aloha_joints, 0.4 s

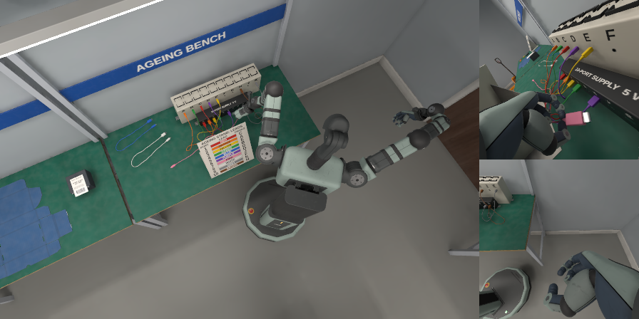R joints 137 38 -28 61 -63 -72 21, 446 -427 1153, -56 43 -71, 82 18 -54, 10, tips 15 24 91, 14 56 92, 5 36 62, -8 34 55. L joints 114 6 -8 104 33 -19 114, 396 424 913, 15 10 -98, 63 -78 1, 0, tips 14 -31 90, 20 -42 92, 5 -38 53, -8 -37 47. Torso joints 826. Base. Camera -381 260 2523, 29 5 -95, 24 -97 2
[1.998, 0.111, -0.146, 1.809, 0.569, -0.328, 1.992, 0.00, 0.014, -0.031, 0.090, 0.020, -0.042, 0.092, 0.005, -0.038, 0.053, -0.008, -0.037, 0.047, 2.397, 0.663, -0.489, 1.072, -1.098, -1.261, 0.363, 0.12, 0.015, 0.024, 0.091, 0.014, 0.056, 0.092, 0.005, 0.036, 0.062, -0.008, 0.034, 0.055, 0.826, 0.000, 0.000, 0.000]

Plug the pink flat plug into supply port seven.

[1.722, 0.115, -0.095, 1.510, 0.608, -0.473, 2.097, 0.00, 0.015, -0.039, 0.087, 0.018, -0.035, 0.087, 0.005, -0.038, 0.052, -0.008, -0.036, 0.047, 2.399, 0.663, -0.492, 1.074, -1.100, -1.260, 0.362, 0.12, 0.015, 0.024, 0.091, 0.014, 0.055, 0.092, 0.005, 0.036, 0.062, -0.008, 0.034, 0.055, 0.826, 0.000, 0.000, 0.000]
